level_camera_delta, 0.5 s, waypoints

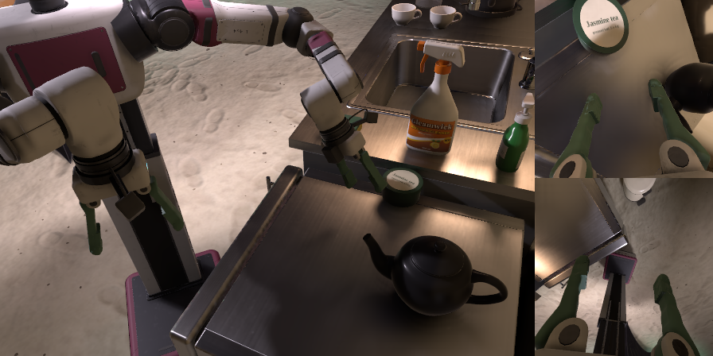R -228 430 400, 0 100 0, -95 0 -31, 100. L 151 622 679, 43 87 -23, 56 -45 -69, 74. Camera 725, -6 66 75, 100 10 0

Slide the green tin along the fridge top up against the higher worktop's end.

R501500501500500500500 L489487500500500502526
